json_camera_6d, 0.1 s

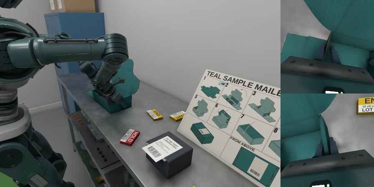R -96 65 982, 46 60 66, 61 33 -72, 17. L -207 -23 1133, 47 60 64, 61 31 -73, 20. Base. Camera 474, -1 -92 -40
{"right": {"position": [-0.096, 0.065, 0.982], "rotation": [0.647, -0.733, 0.209, 0.606, 0.329, -0.724], "gripper": 0.017}, "left": {"position": [-0.207, -0.023, 1.133], "rotation": [0.638, -0.738, 0.220, 0.606, 0.305, -0.735], "gripper": 0.020}, "base": [0.000, 0.000, 0.000]}

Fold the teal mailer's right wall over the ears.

{"right": {"position": [-0.093, 0.079, 0.986], "rotation": [0.630, -0.754, 0.186, 0.597, 0.318, -0.736], "gripper": 0.017}, "left": {"position": [-0.202, -0.017, 1.140], "rotation": [0.640, -0.735, 0.222, 0.605, 0.305, -0.736], "gripper": 0.020}, "base": [0.000, 0.000, 0.000]}
